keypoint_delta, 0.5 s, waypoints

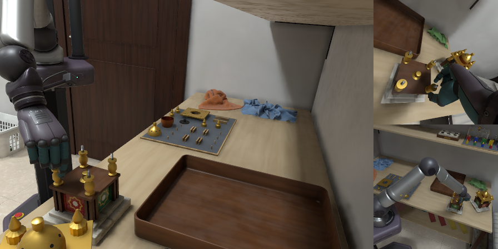R -260 324 507, 0 100 0, 73 0 -68, 18, tips 16 24 125, 15 70 126, 7 44 74, -10 41 66, -21 39 59. Camera 472, 3 37 93, 100 -8 0

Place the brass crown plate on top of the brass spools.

R500449500503501496496501503t500500500i500501500m500500500l501500500
